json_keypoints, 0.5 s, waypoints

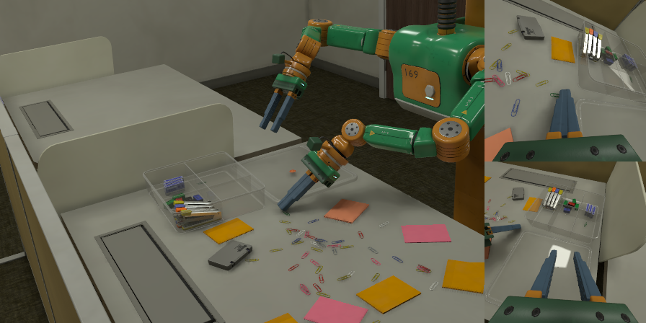R 458 -190 124, 66 15 -74, 20 -98 -2, 34. L 549 24 17, 73 -22 -65, 8 -91 41, 0. Camera 1130 1106 668, -38 -84 -40, -89 45 -10
{"right": {"points": [378.8, -208.3, 212.9, 452.2, -163.5, 124.9, 463.1, -216.2, 123.7]}, "left": {"points": [461.2, 51.2, 94.6, 549.4, 15.3, 20.9, 547.7, 33.5, 12.7]}}

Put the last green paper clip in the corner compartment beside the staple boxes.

{"right": {"points": [379.4, -208.1, 212.5, 452.8, -163.4, 124.5, 463.6, -216.1, 123.3]}, "left": {"points": [456.3, 52.8, 91.9, 542.6, 15.7, 16.6, 541.1, 33.9, 8.5]}}
